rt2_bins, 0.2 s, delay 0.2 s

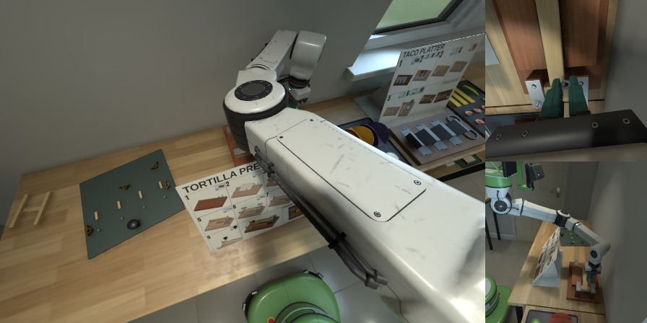R 902 -136 139, 0 0 -100, 99 11 0, 14. Base. Head -17 63. Camera 503 176 619, 43 -13 -89, -29 -96 0

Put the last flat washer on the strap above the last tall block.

0 134 110 126 128 128 121 243 128 128 128 128 128
